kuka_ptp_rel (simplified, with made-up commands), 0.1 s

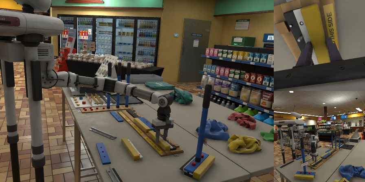R joints 15 81 90 68 99 87 31, 649 -478 47, 0 1 -100, -91 42 0, 34. Torso joints 675. Base. Camera -286 -1088 583, 73 64 -24, 66 -74 6

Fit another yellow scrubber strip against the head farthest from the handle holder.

GRIP(40.6)
